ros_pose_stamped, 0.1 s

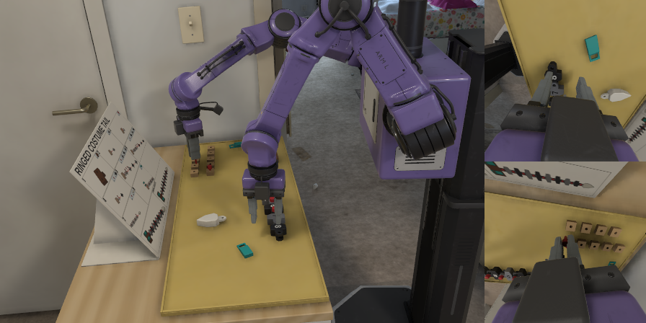R 622 -117 875, 1 0 -100, 45 -89 0, 12. L 394 184 853, 0 0 -100, 100 -8 0, 49. Base. Camera 328 1081 1500, 11 -87 -48, -99 -8 -8
right_pose: {position: {x: 0.6221, y: -0.1174, z: 0.8749}, orientation: {x: 0.973, y: 0.230, z: 0.003, w: 0.000}}
right_gripper: {position: 0.0118}
left_pose: {position: {x: 0.3940, y: 0.1837, z: 0.8532}, orientation: {x: -0.734, y: -0.679, z: -0.001, w: 0.001}}
left_gripper: {position: 0.0488}
base: {forward: 0.0000, left: 0.0000, turn_left: 0.000}

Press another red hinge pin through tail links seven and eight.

right_pose: {position: {x: 0.5739, y: -0.0646, z: 0.8750}, orientation: {x: 0.934, y: 0.357, z: -0.002, w: -0.002}}
right_gripper: {position: 0.0000}
left_pose: {position: {x: 0.4548, y: 0.2173, z: 0.8549}, orientation: {x: -0.881, y: -0.474, z: 0.001, w: 0.000}}
